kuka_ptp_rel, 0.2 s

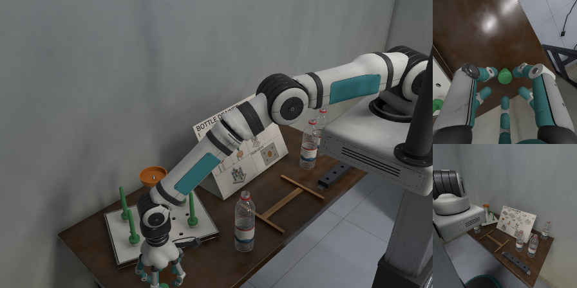R joints -63 85 46 0 50 -24, 367 615 86, 0 -1 -100, 5 100 -1, 56, tips 0 -36 147, 34 -11 147, 21 29 146, -21 30 147, -34 -11 146. Torso joints 964. Base. Camera -256 1028 997, 59 -60 -54, -72 -69 -2

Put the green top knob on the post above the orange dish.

PTP_REL {A1 0.03, A2 5.67, A3 -7.50, A4 -0.01, A5 1.84, A6 -0.02}
GRIP(55.1)
